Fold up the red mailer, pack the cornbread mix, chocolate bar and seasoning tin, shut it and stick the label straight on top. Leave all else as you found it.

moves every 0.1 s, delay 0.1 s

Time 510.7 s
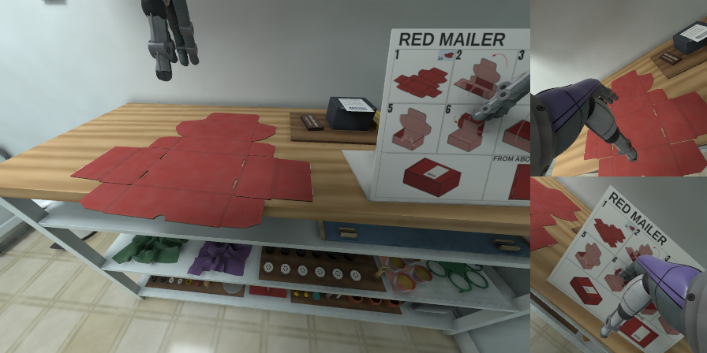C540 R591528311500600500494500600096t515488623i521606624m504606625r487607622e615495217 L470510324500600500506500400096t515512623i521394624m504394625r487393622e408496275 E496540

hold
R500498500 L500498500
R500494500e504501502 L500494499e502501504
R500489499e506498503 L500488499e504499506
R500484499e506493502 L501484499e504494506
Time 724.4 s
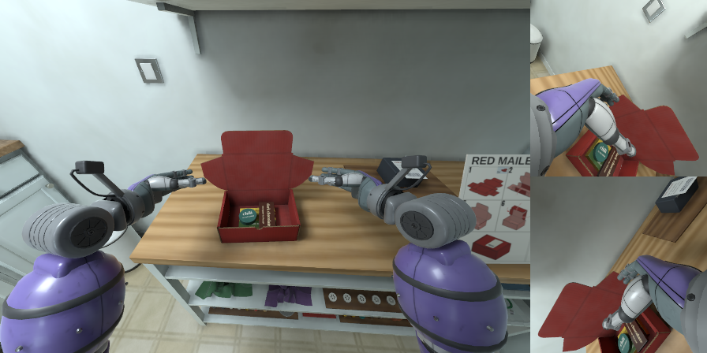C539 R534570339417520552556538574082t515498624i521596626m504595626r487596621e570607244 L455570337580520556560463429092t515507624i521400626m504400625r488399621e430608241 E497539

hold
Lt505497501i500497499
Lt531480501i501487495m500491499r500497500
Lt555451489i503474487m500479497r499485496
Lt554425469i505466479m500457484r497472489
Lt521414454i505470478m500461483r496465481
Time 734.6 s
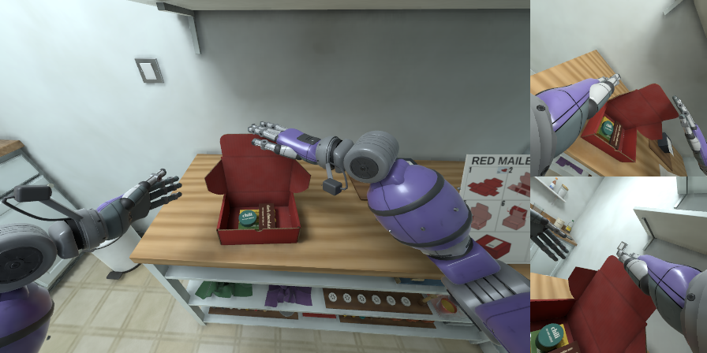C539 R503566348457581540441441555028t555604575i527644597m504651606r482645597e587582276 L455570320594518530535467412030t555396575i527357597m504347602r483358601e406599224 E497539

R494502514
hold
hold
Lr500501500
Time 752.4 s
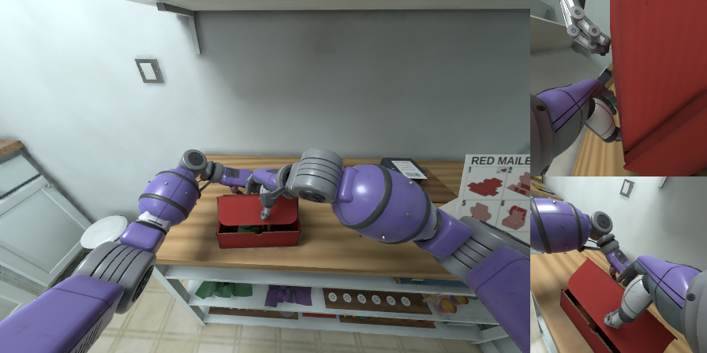C539 R494588333475597508459482589069t515503624i521588626m504588625r487588621e585570287 L487612364530592526405530504036t515479624i521428625m504427625r487427622e435582285 E497539

R499514512497501498500t500503500
R499515506499500499500t499504500 Li500501500
R500516499503500501500t498506500
R502516494505500502500 Li500501499
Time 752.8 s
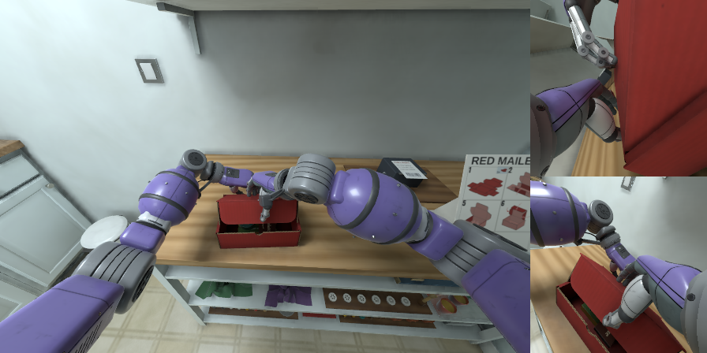C539 R493593335476597506459484590071t516502624i521588625m504588625r487588621e584571287 L487612364530592526405530504037t515479624i521427626m504427625r487427622e435582285 E497539

R501515493504500502500t499506500i500497500m500499500r500496500
R501512495t499508500i499494500m500496500r500494500
R500508498500500500500t499507500
hold
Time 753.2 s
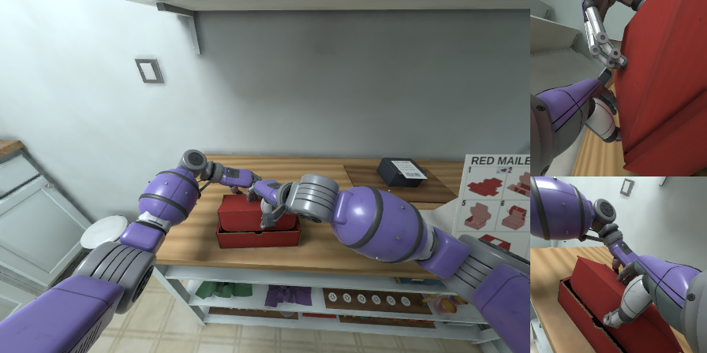C539 R494597333473596512460477589071t516503624i521589625m504590625r488584621e586575282 L487612364530592526405530504036t515479624i521428625m504427625r487427622e435582285 E497539

Rm500495500
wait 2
R500505497493501497500
R499507493489502495500 Li500499500
R499506489488501494500m501496500e492493511
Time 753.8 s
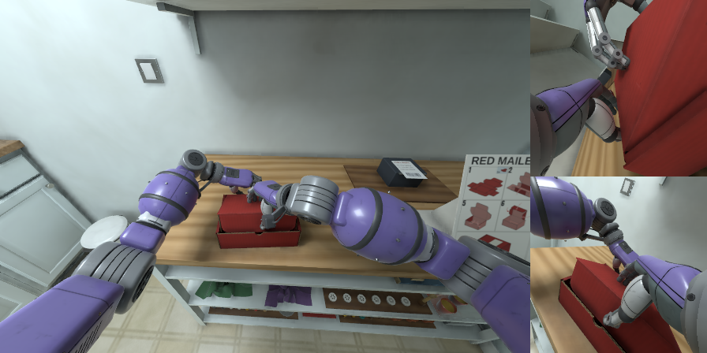C539 R494598333474596510460480589070t516503624i521588625m504590625r487584621e586576282 L487612364530592526405530504036t515479624i521428625m504427625r487427622e435582285 E497539

R499506486489500495500t499509500i500496500m501494500r500499500
R500504486490500496500i501500500m500496500r500504500
R500505485492500496500t500496500i501504500m500499501r500506500
R500506486495500498500i500505500m500499501r500505500
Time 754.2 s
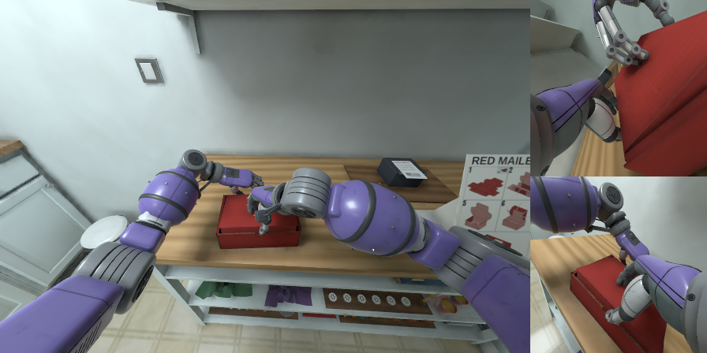C539 R493599327480598497460495592060t515511624i521583625m504589625r487584621e583574285 L487612364530592526405530504037t515479624i521427625m504427625r487427622e435582285 E497539

R500506491
hold
R500501500
R500500500500500500500m500497500
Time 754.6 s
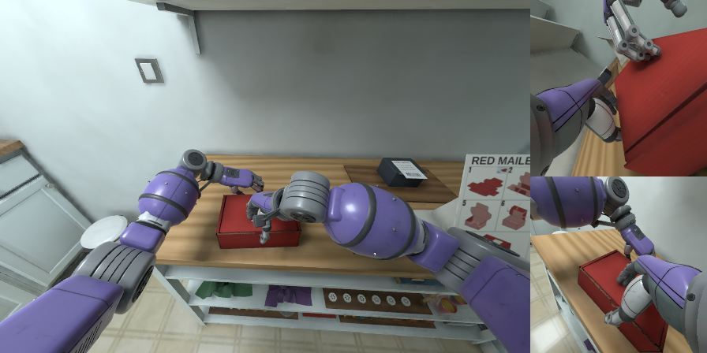C539 R494601323482598493460499592068t515506624i521588625m504590625r487589621e583574285 L487611364530592526405530504037t515479624i521427625m504427625r487427622e435582285 E497539

hold
Rm500497500
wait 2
R500502498
R500505496499500499500m499499500
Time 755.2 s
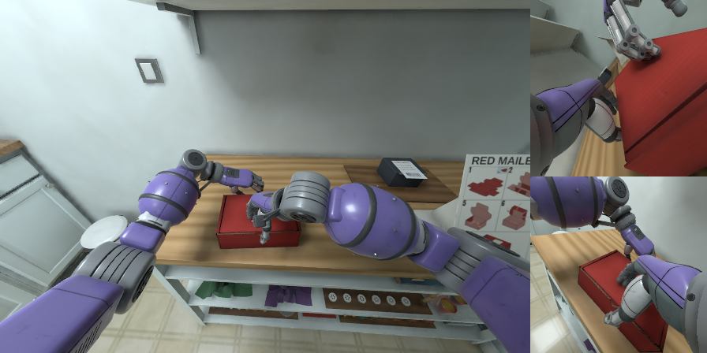C539 R494601323482598493460499592067t515505624i521588625m504587626r487589621e583574285 L487611364530592526405530504037t515479624i521427625m504427625r487427622e435582285 E497539

R501508492
R500509490
R500506492m500499500
R500506495
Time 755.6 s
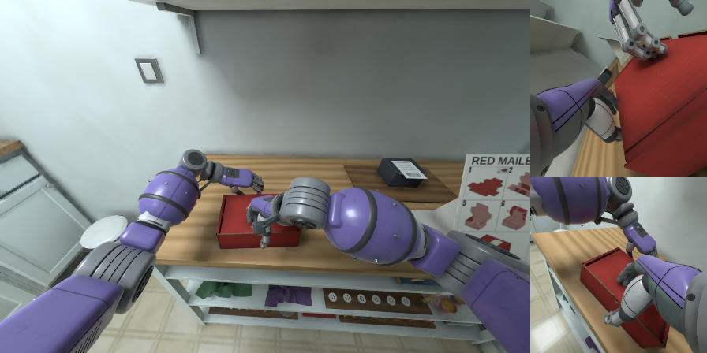C539 R494603321482598493460499592068t515505624i521588625m503589625r487589621e583576284 L487611364530592526405530504037t515479624i521427625m504427625r487427622e435582285 E497539

R500505497
R500505497
Rm501496501
Rm501495501
R500503498 L498498500
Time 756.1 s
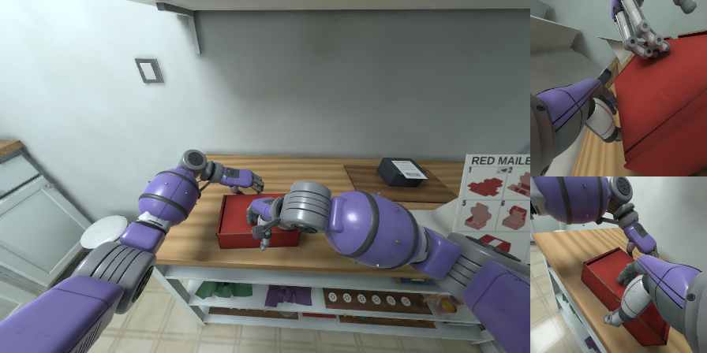C539 R494603320482598494461498592069t515505624i521588625m503591625r487589621e584576283 L487612364530592526405530504037t515479624i521427625m504427625r487427622e435582285 E497539

R500492498m501494501 L488491502500497496500i500501500
R501479499498499500500t500502500i500498500m501495500r500498500 L476482504501494493500
R510472504501498500500t500504500i500497500m500501500 L468477505501493491500
R521477509504497500500t500509500i500494500m500501500r500496500 L467476503501492490500
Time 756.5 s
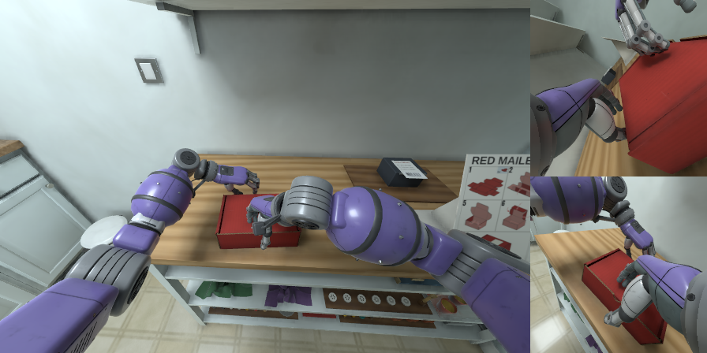C539 R494599319482598493460500592066t515505624i521588625m504585626r487589621e583574285 L482608365534590528406535500036t515479624i521428625m504427625r487427622e432582284 E497539

R532486514507495501500t499503500i500497500m500498500 L468478495498489492500
R540492517509494501500t500504500i500497500m500496500r500495500 L469482486495487496500
R542495518510493501500t500501500i500498500m500498500r500498500e541482472 L472486478493486498500
R543496518510493501500t500504500i500495500m500495500r500495500 L473488474492485499500
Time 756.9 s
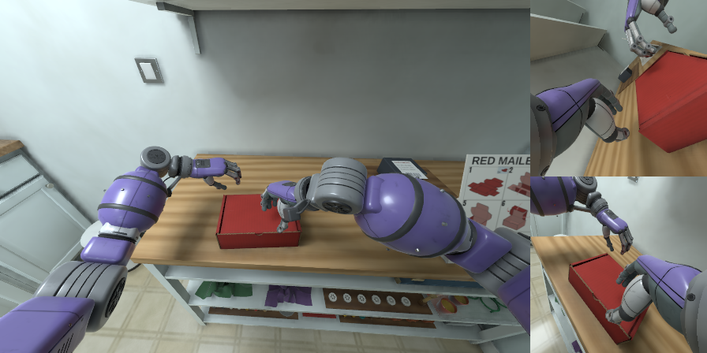C539 R506592325482598501454491588058t515511624i521583625m504585625r487584621e595568279 L468598363538587531411544485036t515479624i521428625m504427625r487427622e423585278 E497539

R544496519509493501500t500504500m500495500r500495500 L472488472492485500500
R543496519509493501500t500504500i500495500m500495500r500495500 L473488472492485500500
R543496519510493501500t500504500i500496500m500495500r500495500 L473489472491485500500
R543497518510494500500t500501500i500499500m500499500r500495500 L473489472491485500500
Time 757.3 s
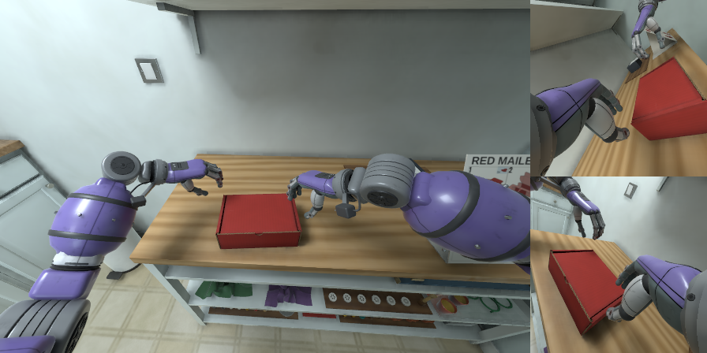C539 R524590333480597513445478581049t515515624i521578625m504579625r487579621e610560267 L456593352532590529418542461036t515479624i521428625m504427625r487427622e412589265 E497539

R541497518509494500500t500507499i500496499m500498499r500495500 L474489474491486500500
R538497517509494501500t500503500i500496500m500496500r500497500 L476491476492487500500
R524498511t500503500i500498500m500498500 L485495486495492500500
R509499504502499500500t500508499i500495500m500496500 L494498495
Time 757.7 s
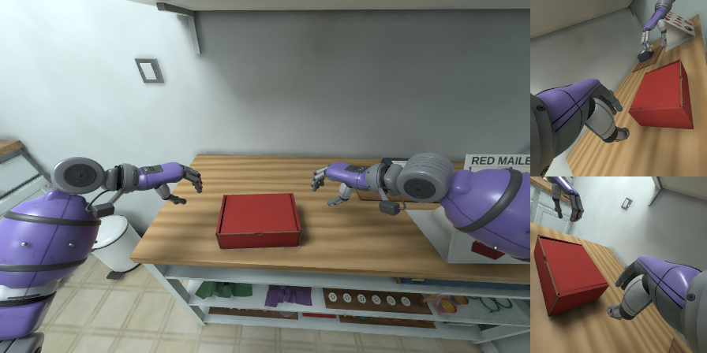C539 R542588341478594524438467572040t515520624i521574625m504576625r487573621e617552257 L445589340526594524428535440036t515479624i521428625m504427625r487427622e403589254 E497539

R501500501t500499500i500501500m499500500
Rt500505499i500497499m500498499
Rt500497500i500501500m500499500
hold
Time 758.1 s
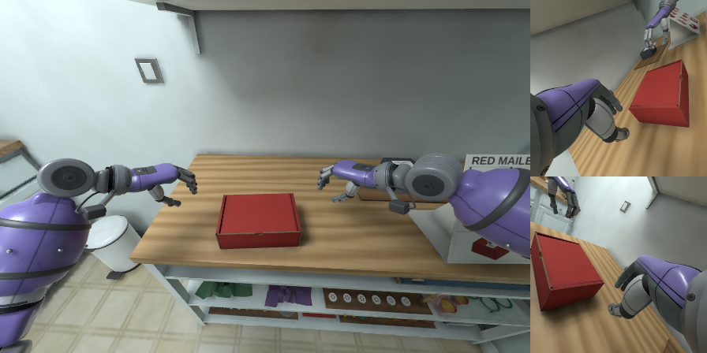C539 R544588342477594525438466570033t515524624i521571625m504573625r487573621e618551256 L444588339525594523430534438036t515479624i521428625m504427625r487427622e402589253 E497539

R501501500501501500500t500497501
R512502504503506498500
R525503508506512496500
R531504509508516495500
R532504510509516495500
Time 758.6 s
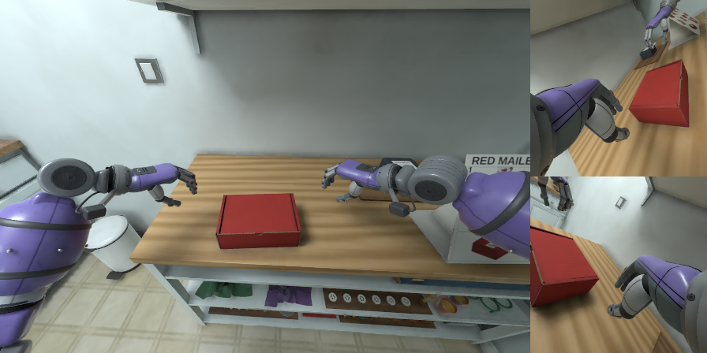C539 R549589344482593531443465574036t515521624i521572625m504573625r487573621e619550253 L444588339525594523430534438036t515479624i521428625m504427625r487427622e402589253 E497539

R531503510508515495500
R532504511508516495500
R532504511509516495500
R531504511509516495500
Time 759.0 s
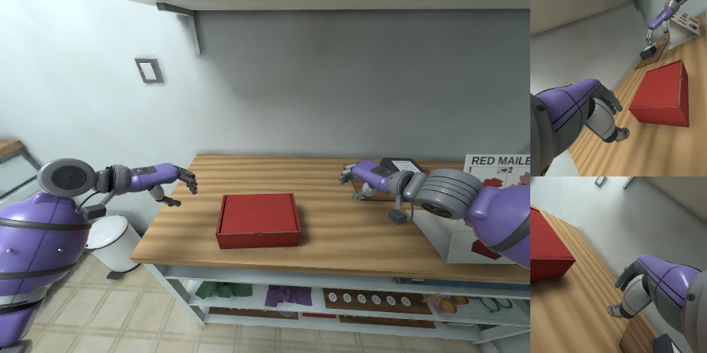C539 R563590349498590544458459581036t515521625i521572625m504573625r487573621e621550248 L444588339525594523430534438036t515479624i521428625m504427625r487427622e402589253 E497539

R531504511508516495500e499506498
R530505511508516495500
R531505511509516494500
R531505511509516494500
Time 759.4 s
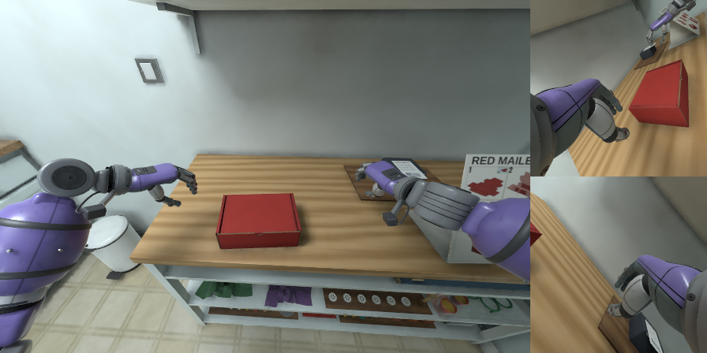C539 R577591353515583553474451583036t515521625i521572625m504573625r487573621e620552247 L444588339525594523430534438036t515479624i521428625m504427625r487427622e402589253 E497539

R532504512508516495500
R531504512508516495500
R531505512508516495500
R530505511508516495500
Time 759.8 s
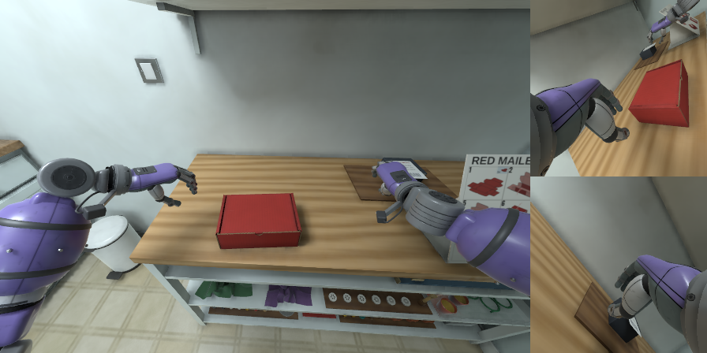C539 R591593358534575557490442581036t515521625i521572625m504573625r487573621e618560247 L444588339525594523430534438036t515479624i521428625m504427625r487427622e402589253 E497539

R530505511508516495500e489520508
R531505512508516494500e487520510
R531504513508516494500e485521512
R531504513509516495500e483521513
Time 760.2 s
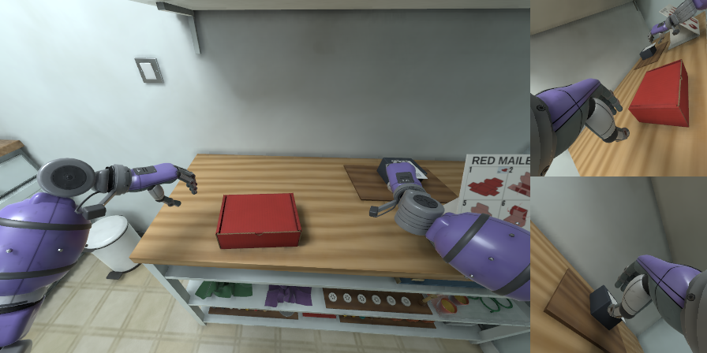C539 R605595363552565555503434575036t515521625i521572625m504573625r487573621e613568251 L444588339525594523430534438036t515479624i521428625m504427625r487427622e402589253 E497539

R531505513509516495500
R529504512508515495500
R517503507504509497500
R506501502
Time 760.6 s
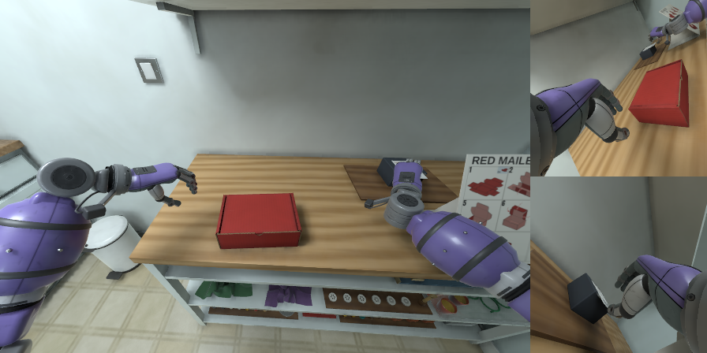C539 R619596368568554549514425564036t515521625i521572625m504573625r487573621e606577257 L444588339525594523430534438036t515479624i521428625m504427625r487427622e402589253 E497539

L500500499
R500500500
hold
hold
